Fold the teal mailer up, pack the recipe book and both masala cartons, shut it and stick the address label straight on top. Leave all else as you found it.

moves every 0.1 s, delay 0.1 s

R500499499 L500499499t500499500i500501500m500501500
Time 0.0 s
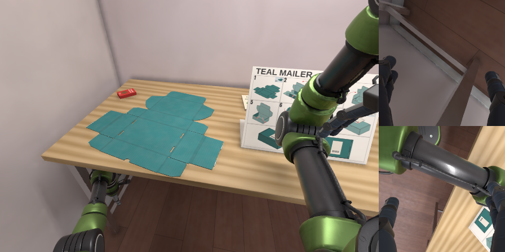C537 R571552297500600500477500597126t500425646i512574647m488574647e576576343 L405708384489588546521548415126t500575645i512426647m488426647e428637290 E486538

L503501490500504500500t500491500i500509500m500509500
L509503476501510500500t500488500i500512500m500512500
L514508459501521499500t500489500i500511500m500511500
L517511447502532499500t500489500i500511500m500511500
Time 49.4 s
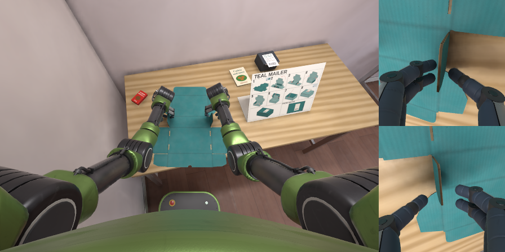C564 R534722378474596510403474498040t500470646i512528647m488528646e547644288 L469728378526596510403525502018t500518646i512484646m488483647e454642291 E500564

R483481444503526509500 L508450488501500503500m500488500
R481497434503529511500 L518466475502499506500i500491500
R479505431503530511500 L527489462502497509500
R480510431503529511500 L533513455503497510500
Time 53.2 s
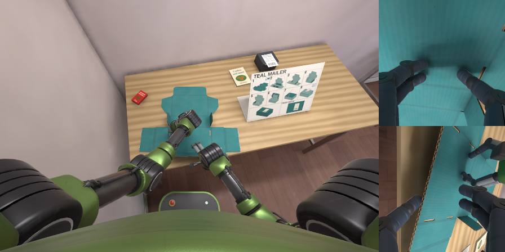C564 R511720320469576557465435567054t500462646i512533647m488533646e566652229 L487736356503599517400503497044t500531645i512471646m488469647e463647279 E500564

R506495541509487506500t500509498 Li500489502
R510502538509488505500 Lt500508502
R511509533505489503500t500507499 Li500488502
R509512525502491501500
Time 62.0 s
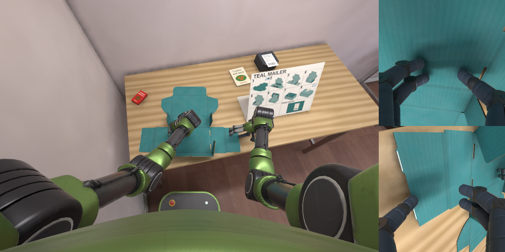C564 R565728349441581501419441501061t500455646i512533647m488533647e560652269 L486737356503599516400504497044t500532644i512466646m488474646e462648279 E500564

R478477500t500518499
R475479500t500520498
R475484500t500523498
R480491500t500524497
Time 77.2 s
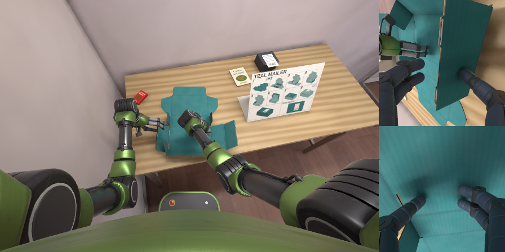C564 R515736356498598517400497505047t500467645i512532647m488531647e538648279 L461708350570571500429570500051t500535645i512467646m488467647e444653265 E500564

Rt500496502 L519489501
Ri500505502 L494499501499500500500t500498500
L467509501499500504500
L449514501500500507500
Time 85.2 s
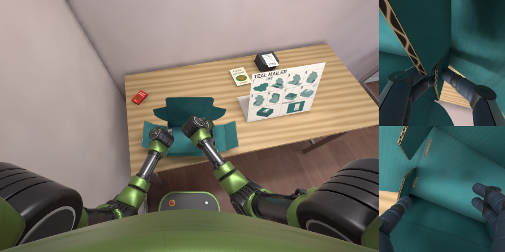C564 R518718344498599512419505441089t500446645i512553647m488552647e551654254 L469728353526581552403522514000t500507644i512492646m488491646e444654243 E500564

R529483478499451490500
R529484478499454491500
R526488479500460492500
R520493484500471494500
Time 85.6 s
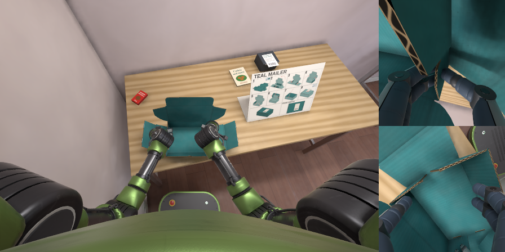C564 R526713337502599510459510410089t500446645i512553647m488552647e560654238 L469728353526581552403522514000t500507644i512492646m488491646e443654243 E500564

hold
R505498496500493499500
hold
hold
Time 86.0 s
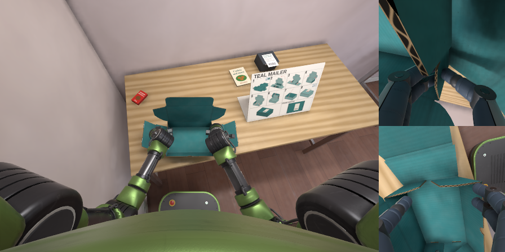C564 R532711333505599511489511401089t500446645i512553647m488552647e562653231 L469728353526581552403522513000t500507644i512492646m488492646e443654244 E500564

hold
R499506500501501500500 Lt500494497i500510495m500509496
R498512501502501500500
R498515503503501500500
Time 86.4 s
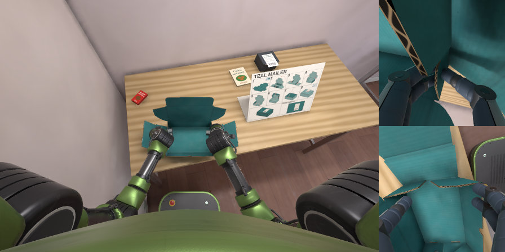C564 R532712332505599511490512401089t500446645i512553647m488552647e563653230 L469728353526581552403522513000t500507644i512492646m488492646e443654244 E500564

R499513506503500500500
R500509512500500500500
R500507517496500500500
R500505520494500500500
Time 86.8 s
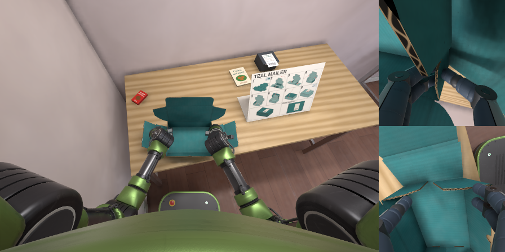C564 R532715334505599514490514402089t500446645i512553647m488552647e562653231 L469728353526581552403522514000t500507644i512492646m488492646e443654244 E500564

R500506521495500500500
R500507521497500500500i500497500
R500508520498500500500i500496501
R500509514497500500500i500496501 Lt500494499
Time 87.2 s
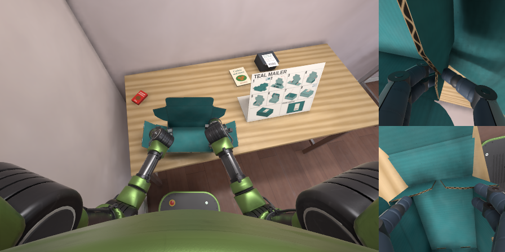C564 R532717342505600507490507401090t500446645i512554646m488552647e558654240 L469728353526581552403522514000t500507644i512492646m488492646e444654244 E500564

R500509507495500500500t500503500i500495501m500497500
R501509502494500500500t500506500i500495501m500496500
R501509499495500500500t500513500i500490501m500491500
R501508499497500500500t500518499i500485500m500487500
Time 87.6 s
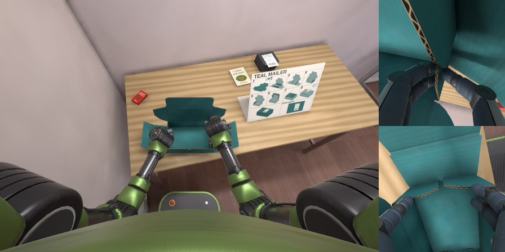C564 R532719345505600500490501400083t500450645i512551646m488550647e555654246 L469728353526581552403522514000t500507645i512492646m488492646e444654244 E500564

Rt500498500i500499501m500501500
hold
Rt500490501
Rt500489501i500505501
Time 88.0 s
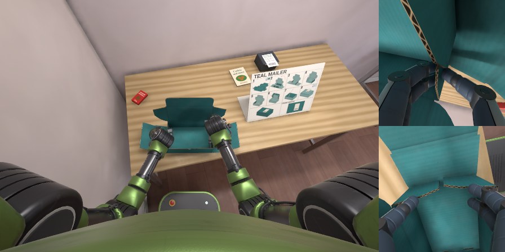C564 R532719346505600499490500400073t500456645i512546646m488547647e555654248 L469728353526581552403522514000t500507645i512492646m488492646e444654244 E500564

Rt500489501i500506501
Rt500489500i500507501
Rt500490499 Lt500496498i500506497m500506497
Rt500491499i500507500 Lt500499500i500502500m500501500
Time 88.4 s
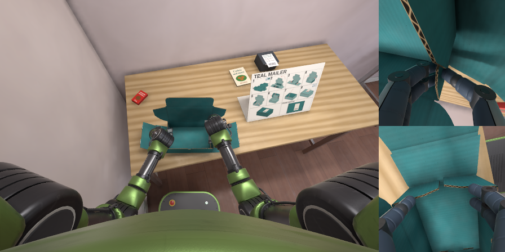C564 R532719346505600500490500400081t500450646i512546647m488549647e555654248 L469728353526581552403522514000t500507645i512492646m488492646e444654244 E500564

Rt500493499i500508500 Lt500501500i500499500m500499500
Lt500503500i500498500m500498500
Rt500496500i500508500 Lt500504500i500497499m500497499
Rt500501501i500503501m500499500 Lt500506500i500495500m500495500
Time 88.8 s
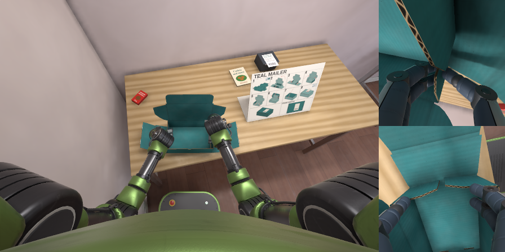C564 R532718346505600500490500400090t500442645i512549646m488549647e555654248 L469729353526582552403522513002t500509645i512490646m488490646e444654244 E500564

Rt500511501i500496500m500495500 Lt500509500i500493500m500493500
Rt500521501i500489500m500490500 Lt500507501
Rt500529499i500483499m500484499
Rt500525499
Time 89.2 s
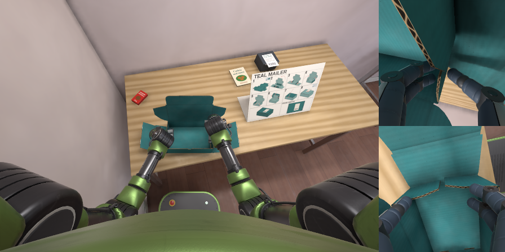C564 R532719346505600500490500400078t500450645i512547646m488543647e555654247 L469729353526582551403522513017t500517645i512484646m488484646e444654244 E500564

Rt500512500i500492501m500496500
Rt500498501i500499502m500505501
Rt500491501i500502501m500509501
Rt500489501i500504501m500509500
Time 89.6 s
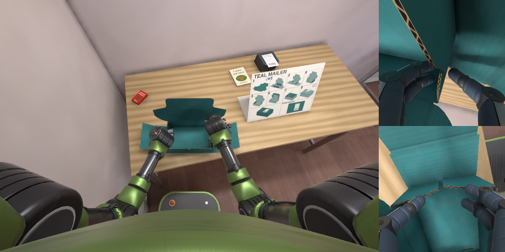C564 R532719346505600499490499401054t500467645i512541646m488536647e555654248 L469729353526582551403522513018t500518646i512483646m488483646e444654244 E500564

Rt500488501i500505501m500507500
Rt500488501i500506501m500505500
Rt500488501m500504500
Rt500488501
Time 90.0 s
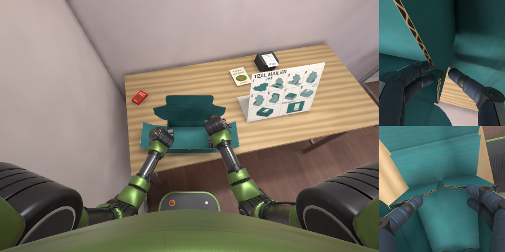C564 R532718346505600500490500400064t500463645i512543647m488546647e555654248 L469729353526582552403522513018t500518646i512483646m488483646e444654244 E500564

Ri500505500 L500500500
Ri500505500
R500509498t500490501m500501500
L500500500
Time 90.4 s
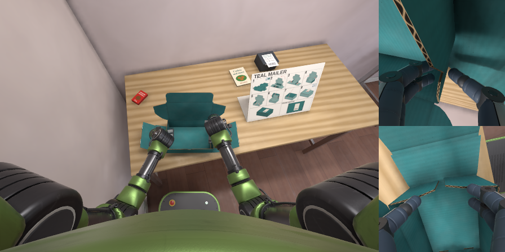C564 R532718346505600501490501401069t500460645i512545647m488547647e555654247 L469729353526582552403522513018t500518646i512483646m488483646e444654245 E500564

Rm500501500
hold
hold
L500482500
L499464500t500505500i500496501m500496501
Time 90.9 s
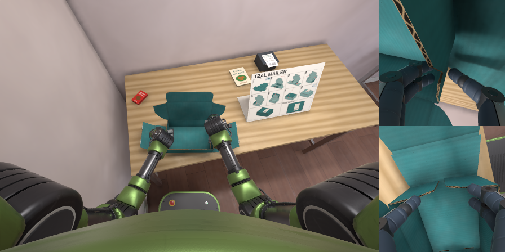C564 R532718346505600501490501401070t500459645i512545646m488548647e555654247 L469728353526582552403522513018t500518646i512483646m488483646e444654244 E500564

Rm500501500 L493446499497501499500t500513500i500487501m500487501
L483443497492501497500t500518500i500482500m500482500
Rt500491501 L463458494485502494500
L444480491479502492500
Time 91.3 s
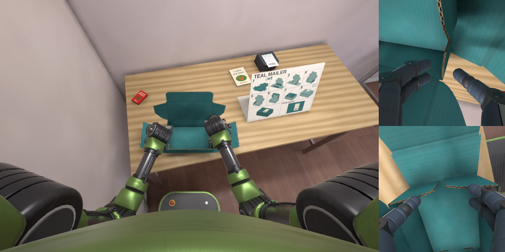C564 R532718346505600501490501401070t500459645i512545646m488548647e555654247 L467716353526582550404522514032t500525646i512476647m488476647e443654241 E500564

L431501488476502491500
L427513487476503491500m500499500
L427521487476503492500
L429524487477503492500
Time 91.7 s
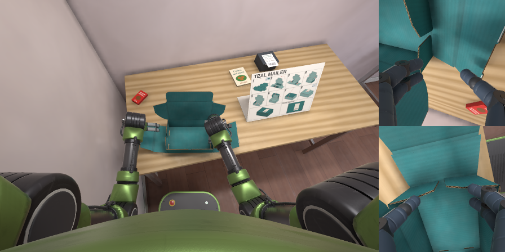C564 R532718346505600501490502401071t500459645i512545646m488549647e555654247 L446711348536589526407535508055t500537646i512465646m488464646e445654246 E500564

L438524489480502494500
L451522492485501495500
L469515495491501497500
hold
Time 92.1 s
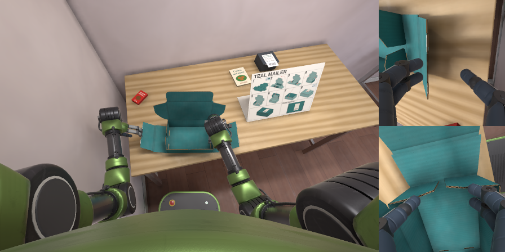C564 R532718346505600501490502401071t500459645i512546646m488549647e556654247 L425718344545589504411545501055t500537646i512464646m488464646e442654259 E500564

hold
L500500500499500501500
hold
hold
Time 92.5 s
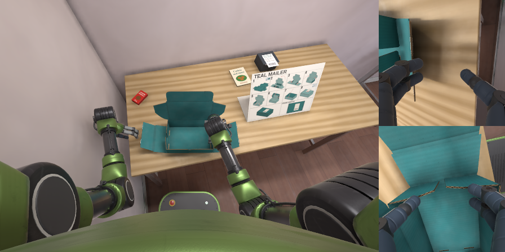C564 R532718346505600501490502401071t500459645i512546646m488549647e556654247 L421720343546589501411546500055t500537646i512464646m488464646e440653262 E500564

hold
R501511498
Rt500493501i500502500m500499500
R502512498t500494501i500501501m500498500
Ri500500501
Rt500493501m500498500
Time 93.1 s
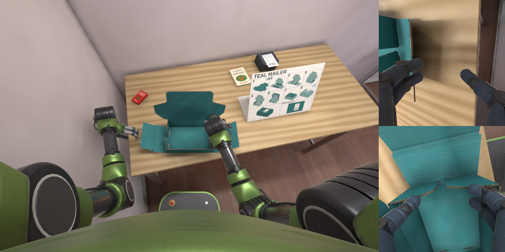C564 R532718346505600501490502401070t500459645i512546646m488548647e556654247 L421720343546589500411546500055t500537646i512464646m488464646e440653262 E500564

R501512498t500490501i500501500
Rt500488501i500502500
Rt500487501i500503500
Rt500485501
